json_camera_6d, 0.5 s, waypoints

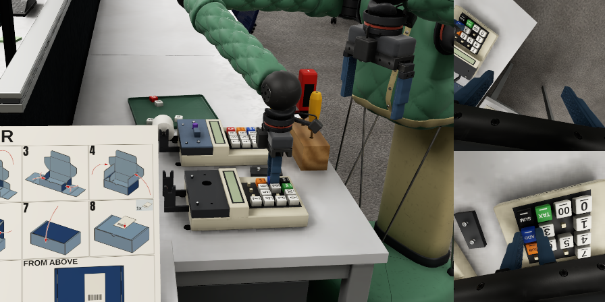R 108 56 1408, -5 90 43, 14 44 -89, 21. L 249 -88 1049, -5 90 43, 55 38 -74, 110. Base. Camera 711, 5 -90 -43
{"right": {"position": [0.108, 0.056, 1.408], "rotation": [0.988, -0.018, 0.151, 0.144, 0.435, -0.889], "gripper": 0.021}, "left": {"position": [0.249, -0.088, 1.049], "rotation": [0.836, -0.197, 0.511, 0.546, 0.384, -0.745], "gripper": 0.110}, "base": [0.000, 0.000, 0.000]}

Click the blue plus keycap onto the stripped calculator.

{"right": {"position": [0.108, 0.056, 1.408], "rotation": [0.988, -0.019, 0.151, 0.144, 0.436, -0.888], "gripper": 0.036}, "left": {"position": [0.249, -0.087, 1.049], "rotation": [0.837, -0.196, 0.512, 0.546, 0.383, -0.745], "gripper": 0.110}, "base": [0.000, 0.000, 0.000]}
